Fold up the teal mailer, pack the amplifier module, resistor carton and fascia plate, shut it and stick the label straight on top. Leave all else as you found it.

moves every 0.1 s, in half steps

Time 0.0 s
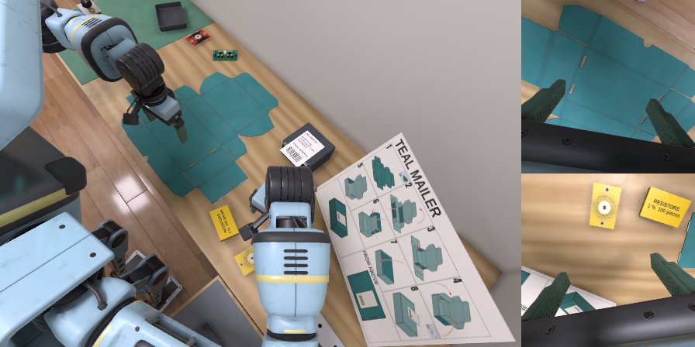C563 R516661294500600501419499559110e509617217 L445663360500600499420500560110e379616401

hold
B496503497
B487510489
B477518480
B471523476
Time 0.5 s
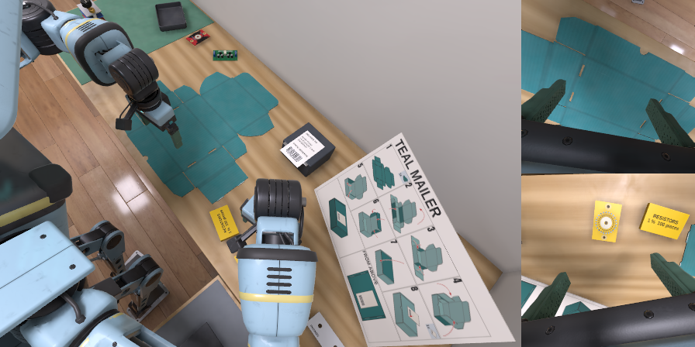C563 R509661286499600501422499562110e501617212 L440664354500600499422500563110e377616399

B473522477
B481516484
hold
hold
hold
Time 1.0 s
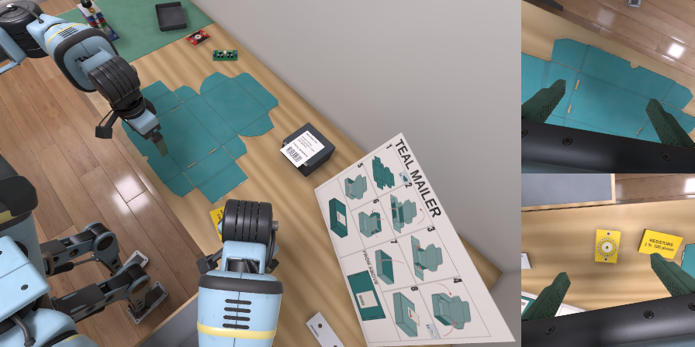C563 R501661279500600501424499565110e487617203 L434664350500600499424500566110e372616396

hold
hold
hold
hold
R488508515500502500494 L493506511500502500494
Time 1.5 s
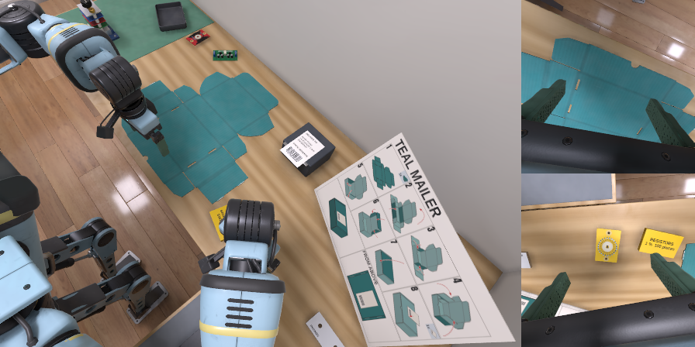C563 R501661279500600501424499565109e487617203 L434664350500600499425500566108e372616396

R471516534500502500488 L482512522500502500487
R450526555500504500500 L469522539498504499500
R435534574502506501494 L459532553499506498493
R426540584501508502500 L450538563499506498500
R423542587501508502493 L445540568498508499494
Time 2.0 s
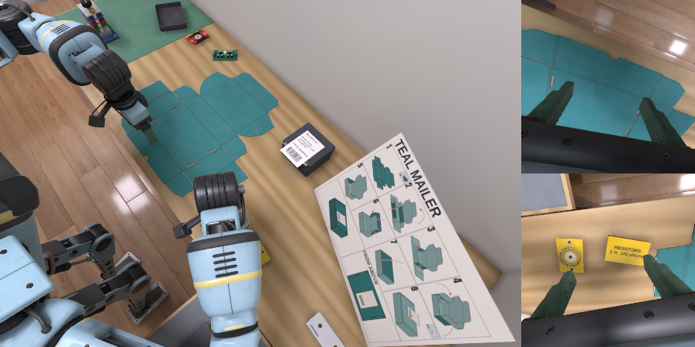C563 R484670297499600501428498569086e494625217 L424671363501600498428502569084e360621404

R421542587502508501500e526546600 L444540572498508499500e418516536
R421542587502508501494 L444540570499508498493
R423540587504508501500 L444540570499508498500
R423542587503506503496 L444540570500506500500
R424540586501506502500 L448538565500506500500
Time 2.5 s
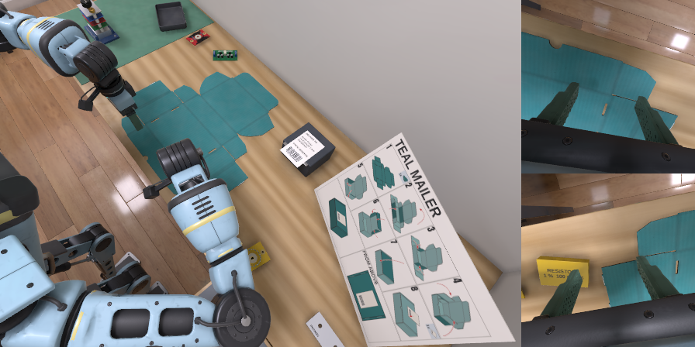C563 R462681320497600503432496574075e497639246 L409682381502600497433504574077e337626411

R427538580501506502500 L452534558498506499500
R443530561502506501500e484526576 L464526544498506499500
R462520542502504501500 L478516529501504498497
R484508521 L490506514
R495504505
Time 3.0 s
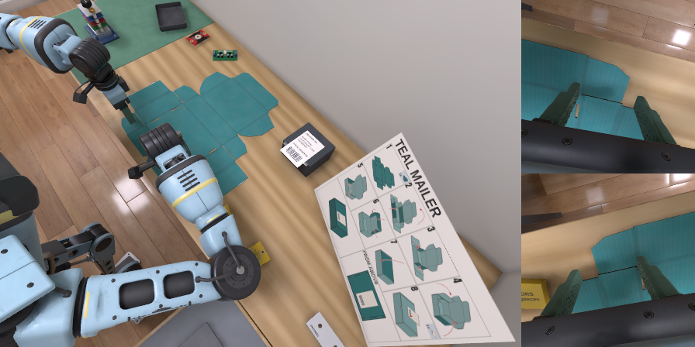C563 R451687331497600504435495576075e493646264 L401687390504600496436505576074e325629412

R500500500
hold
hold
hold
R497526503 L501524502e502504499
R496548509 L501546504
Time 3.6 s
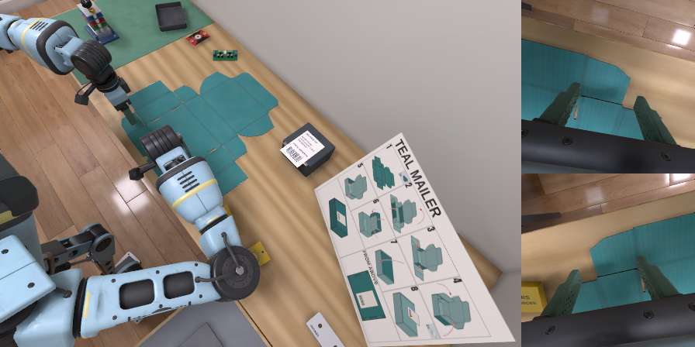C563 R450690332496600504435495576075e492647264 L402690390503600496435505576074e325629412

R496550507 L499550502
R498538501 L499536502
R500520500 L500520500
hold
hold
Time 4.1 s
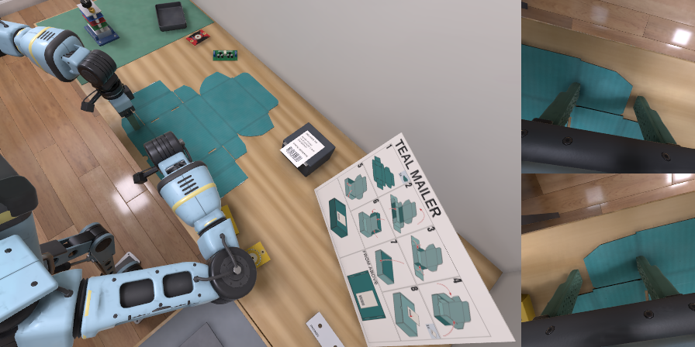C563 R450696333497600504435495576075e491650264 L402696390503600497435505576074e325632412

R493504511 L509502490
R487502519 L515500481
R488496515 L515496483498500499500
R494492507 L506490493
R495484503504500501500 L503482495497500497500
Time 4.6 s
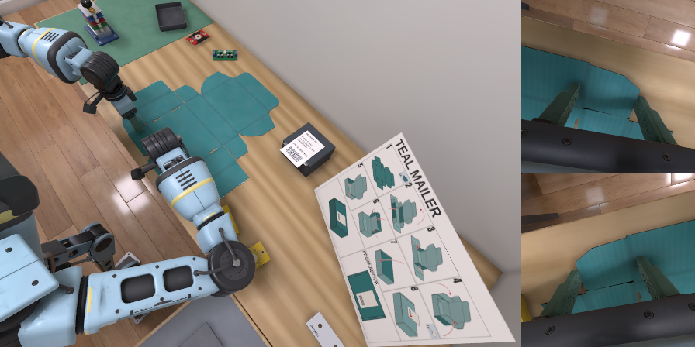C563 R448695335497600503435495576076e490651267 L404695388503600496435505576075e328632411

R495476505505500503500 L504476493495500495500
R492466508510500509500 L506466491492500492500
R488458513515500512500 L511458488487500488500
R482452520521500516500 L518452480479500484500
R478450527526498519487 L522452473475502479488e479490503
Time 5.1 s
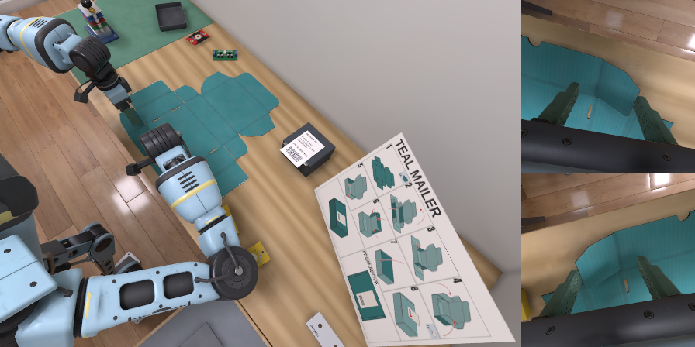C563 R446685337488598514437481575077e491649265 L406685386512598486436519575076e324630412

R472460534527498522500 L525460467473502478500
R470474536525500521465 L530474462475502479469
R470498538524498521500 L528498464476500481500
R473518532518498517469 L525518469479500484469
R478530527510500511500 L521530476
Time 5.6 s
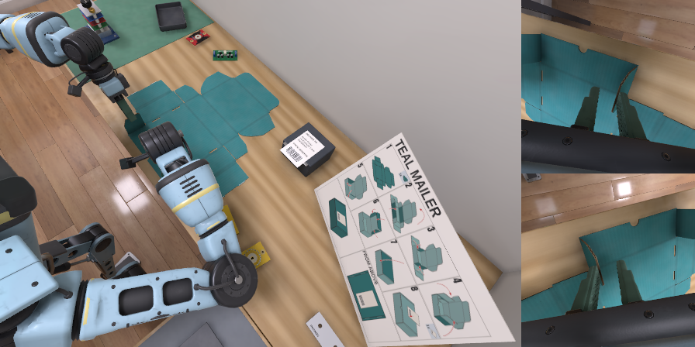C563 R440678344474591531441459569018e491650263 L412678379527591469441541569018e321631412

R479536525505500505500 L521532476
R478540527e488518524 L524536473
R472530536e487514534 L531528467
R475528533 L527530468
R476536527 L522538473
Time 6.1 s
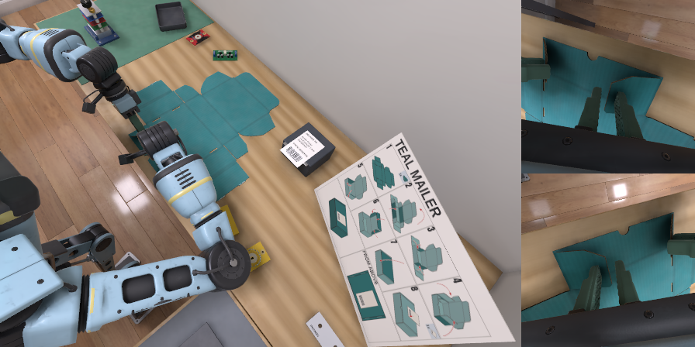C563 R434687352472591532441458569020e488655269 L418687371527591468441542569020e329636411

R485536517 L513536483
R493528511 L508528492
R497518505 L503518495
R499508502500500500511 L501508498500500500512
R503488497 L497486503
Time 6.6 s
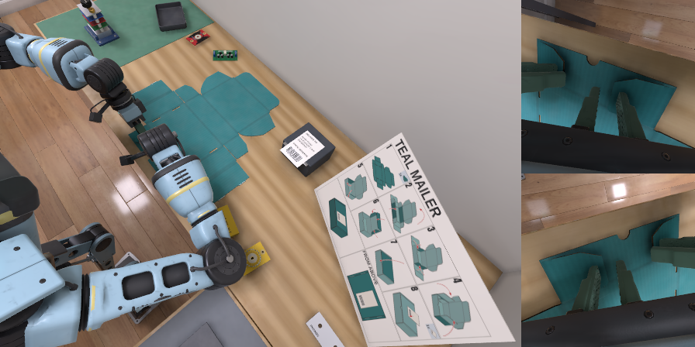C563 R432691354472590532441457569030e485658271 L420691369527591468441542569031e331640409

R509464490499500498529 L491462510501500502528e494472509
R517434482495500495500 L484432521503500503500e491454512
R527416474491500494519 L481416532509500506518
R549428478488500491500 L490430555512500509500
R573454488485500488511 L505454574513500512512
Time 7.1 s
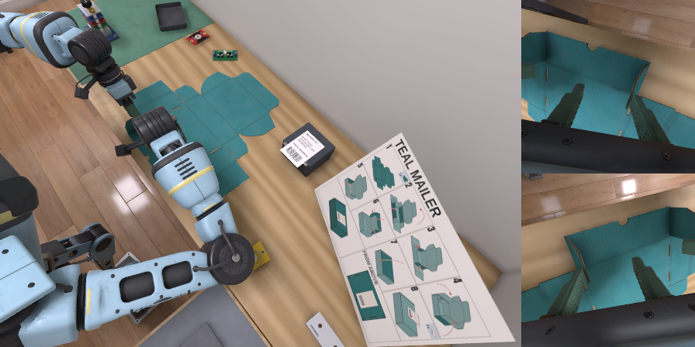C563 R441675349478594526439466571071e490648272 L417675379522594475439534572070e329629412

R600480505483500487500 L527480596515500514500
R616498522483500487500 L544498609517500515500
R622512532483500487500 L556514612517500515500e570480487
R617520535483500487500 L558522608517500515500e580482480
R608530539487500488500 L559532598515500512500e584494472
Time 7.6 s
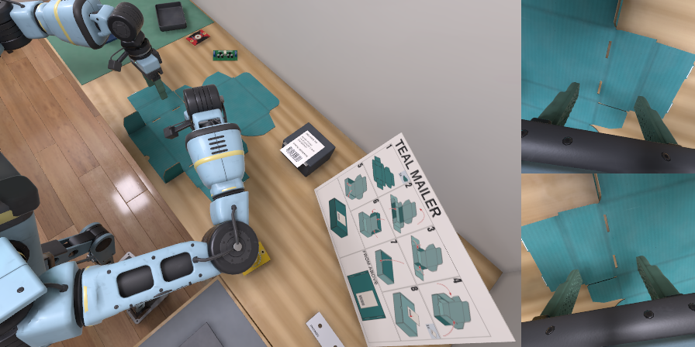C563 R471676357490599511436485575075e491640276 L429676407509599488436515575075e345623410

R597540542488500489500 L560540588514500510500e586502465
R582554536490500491500 L553554574511500507500
R568562532494500492500 L548564562509500504500
R545566524497500495500 L533568542507500504500
R523562514 L517562521
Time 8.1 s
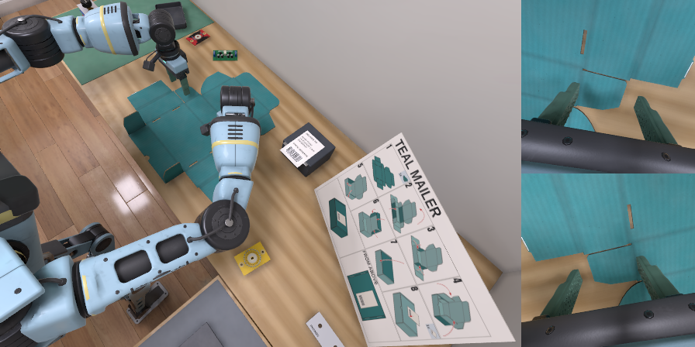C563 R489691366496600504435494576075e487640286 L440691423503600495435506576075e366627399

R507548506 L506550508
R501532502 L501532502
R500516500 L500516500
hold
L500506500
hold
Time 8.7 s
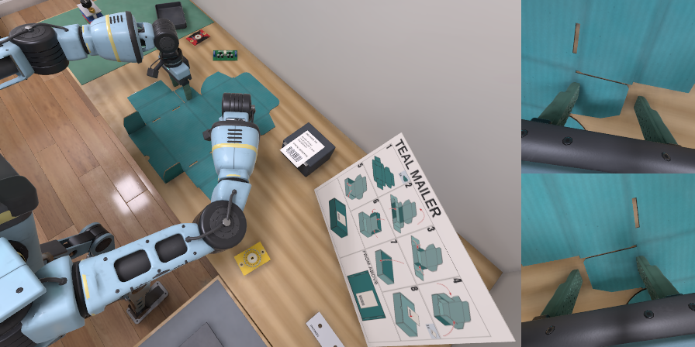C563 R490696366497600504435494576075e486642286 L441696424503600496435505576075e368631397

hold
R498506508 L510504494
R493504519e494494517 L524502486
R492498523 L527498482
R496494515 L515494489
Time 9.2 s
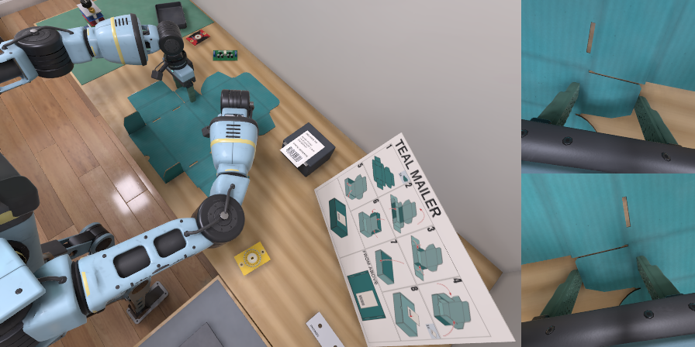C563 R489696369497600504435495576075e484641289 L444696422502600496435504576076e372631394

R498486506 L505486497499500498500
R495478503503500503500 L503478495497500497500
R492470506507500506500 L506470491493500494500
R491464510512500509500 L509464488488502489500
R485456517519500515500 L515456483481502485500
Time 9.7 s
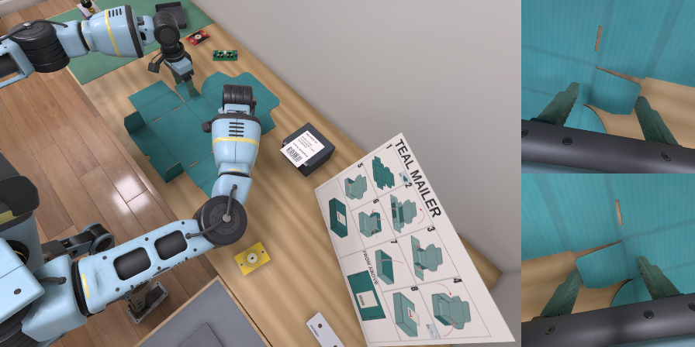C563 R488689370492599509436488576076e486640288 L445689421508599491436512576077e370628396

R479450524524500519488 L519452474476500481487
R473456530525500521500 L525456467475500479500e486490513
R468468537525498521471 L530470462475502479470
R468490537522498518500 L530492462476502481500
R471512534518498517469 L527512468479500484469
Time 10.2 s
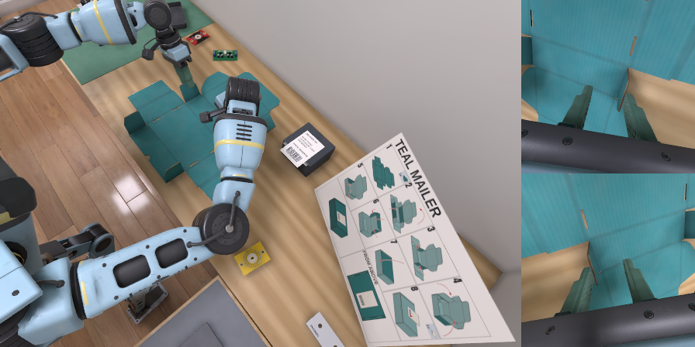C563 R483678376477593529440463571034e487640285 L451677414524593473440537571035e367626399

R476526529513500514500 L522526473484500490500
R479532525 L521532476
R479536525 L521534475
R473542530 L527538470
R472528536e482502528 L529528466
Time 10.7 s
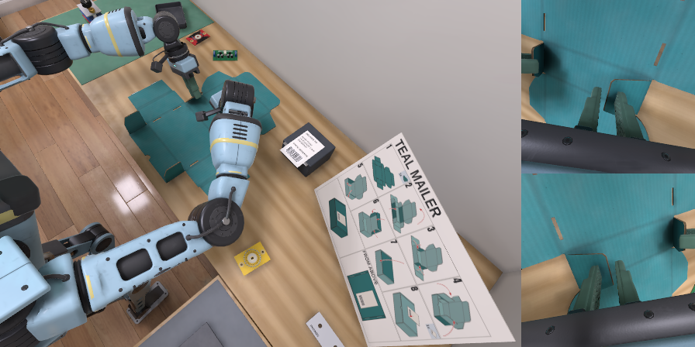C563 R476685384472591532442458569020e484644289 L457684407527591468441542569020e370630396

R474534528 L525536469
R484536521 L516538479
R490534514 L511532488
R496522507 L505522495
R497514503500500500511 L503514497500500500512
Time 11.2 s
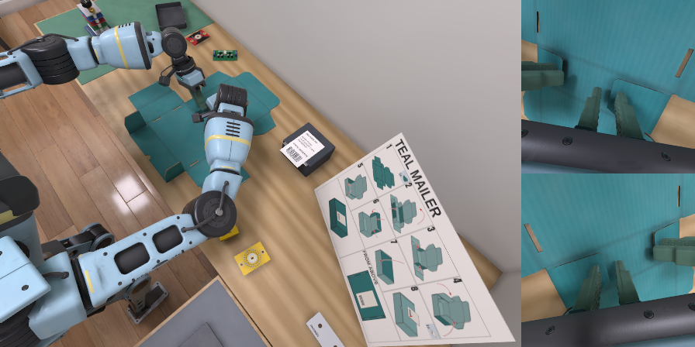C563 R472692388473591532442458569022e480646293 L461692403527591468441542569020e374634392

R501494498 L498494499
R507476489498500499524 L494472507502500501532
R515444483497500497500 L487444519503500503500
R522418473493500494527 L476418527507500506527e483450526
R525422451488500491500 L455422536512500509500
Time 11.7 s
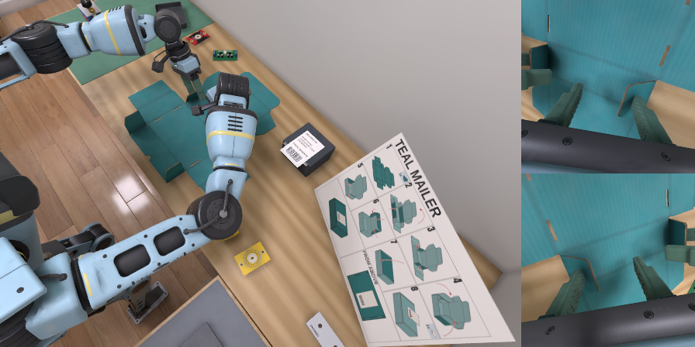C563 R476679384476592529440462571072e483641292 L457679407525593472440538571072e372628395

R527444427483500487519 L434444541515500514519
R526474401479500484500 L410476545518500517500
R522498384478500482504e539490423 L391496546522500518503
R516524376477500484500e534500416 L384522542520500518500
R510544383481500487500e524512415 L390544533517500515500e410506536
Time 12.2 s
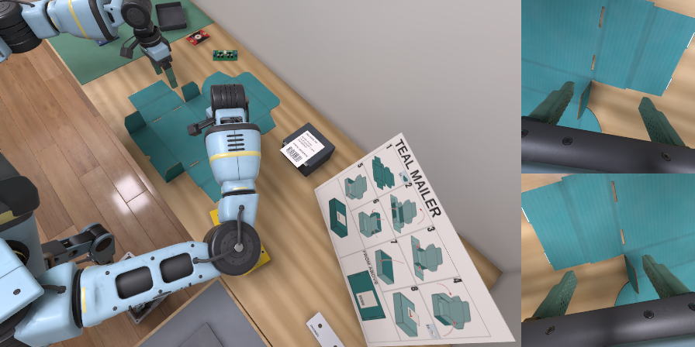C563 R482677355490599512436485576089e493637275 L430677418510599489436515575089e351623407

R505566396484500490500 L400566526513500512500e419516526
R501578409487500493500 L414574519510500509500
R499574434491498496500 L437572512506500508500
R499562463495500497500 L463562507
R500546484 L485544502
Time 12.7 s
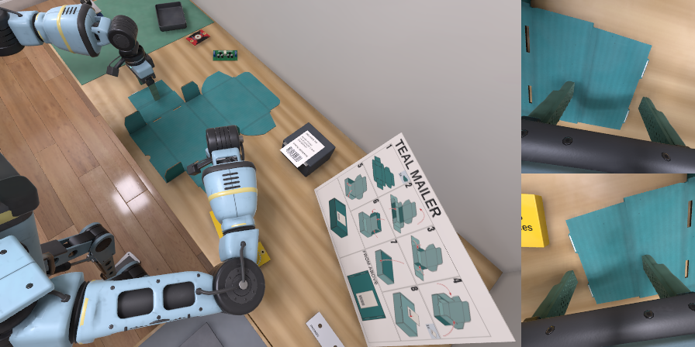C563 R483695338497600504436495576089e495643259 L413694421503600495435506576089e335630411

R499530496 L495528503
R500516500 L499516502502500501500
L500508500
hold
R500508500
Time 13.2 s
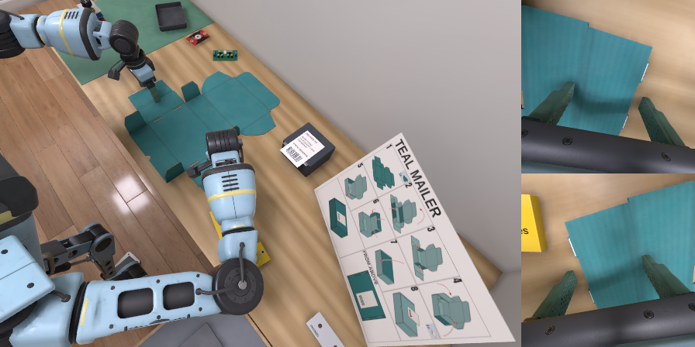C563 R483696337497600503436496576089e494645259 L412696421503600497435504576088e335631411

hold
R496506509 L508504494
R490502522501498502500 L519502484
R490498524 L521496483
R494494515 L513492491
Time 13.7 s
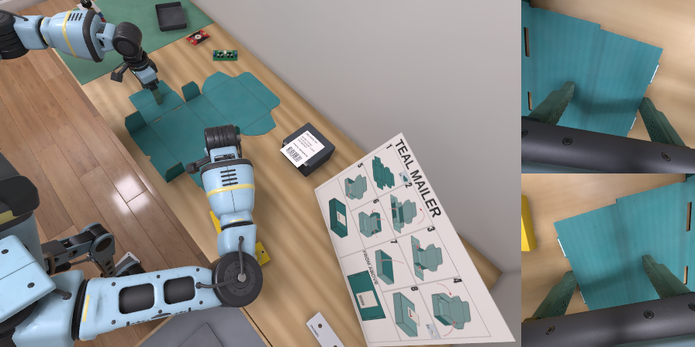C563 R482696340497600503435496576090e494645262 L415696419502600497435504576089e337631410

R497486505504500501500 L505486497497500497500
R495480505 L503480495495500497500
R494472507507500506500 L506472491493500494500
R491464512510500509500 L509464488490500491500e493484504
R485456517515500512500 L515456481487500488500
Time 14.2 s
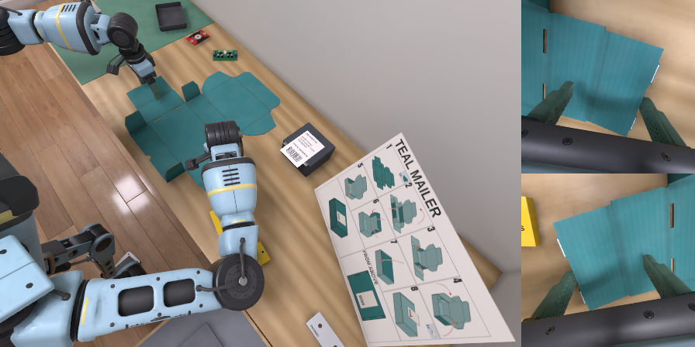C563 R481689341493599508436490576091e494644261 L416689418507599492435510575090e336629411

R479450525521498516500 L521450475481502485500
R473452532525498521500 L528452466475502479500
R467456541531498525500 L533456459469502475500
R461468548533500525500e499510489 L539470452467502475500
R457482553531500525500e497516497 L542484449469502475500
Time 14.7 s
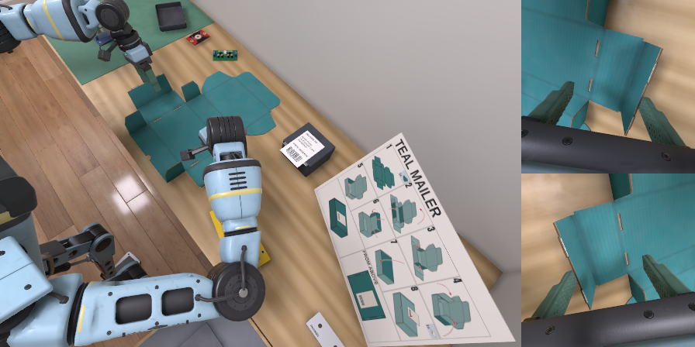C563 R474676349476593529440462571089e495642258 L423676410524593471440538570089e333628411

R458498551528498526500 L542498451471500476500
R461510548528498526500 L539508454471500476500
R466522543527500524500 L535520460473500478503e496534493
R472530536524500519500 L529530466476502481500
R478528529517500513500 L524530471483502485500
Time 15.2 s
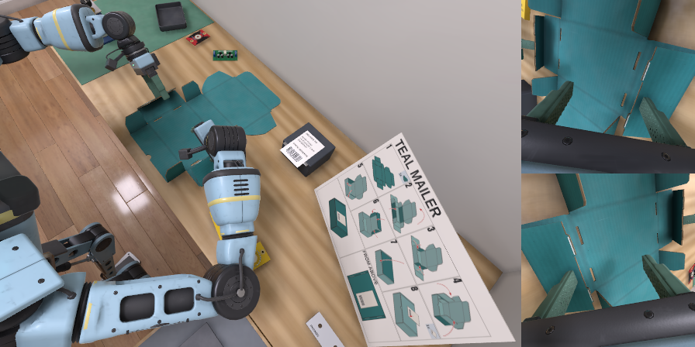C563 R465679360460578547449438559089e492650258 L432679400540578453449562560091e334636410

R482538522 L519540476
R491524510498500499500 L509524490502500501500
R503492495490500491500 L497492505510500509500
R519466476478500482500 L481466524522498518500
R534460457466500472500 L467460541536498528500
